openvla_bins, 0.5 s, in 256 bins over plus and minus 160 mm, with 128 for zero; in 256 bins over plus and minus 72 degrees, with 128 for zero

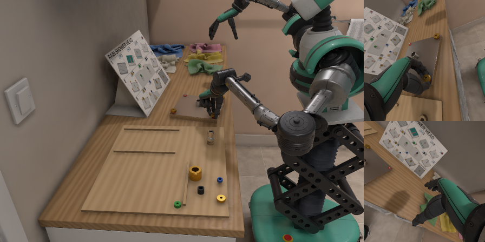R 201 -403 1495, 3 87 49, -99 -2 10, 96, tips 15 -12 123, 21 106 124, 4 106 125, -13 107 122, -28 104 102. L 129 -29 1245, 4 88 48, 37 43 -82, 17, tips 15 -32 124, 24 -66 125, 6 -64 125, -10 -41 57, -21 -41 52. Base. Camera 625, -3 -87 -49

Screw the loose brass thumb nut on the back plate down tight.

128 128 128 128 128 128 255 128 128 128 128 128 128 128 128 128 128 128 128 128 128 128 128 128 129 129 140 136 59 127 138 130 129 120 129 128 123 129 128 128 128 128 129 129 128 128 128
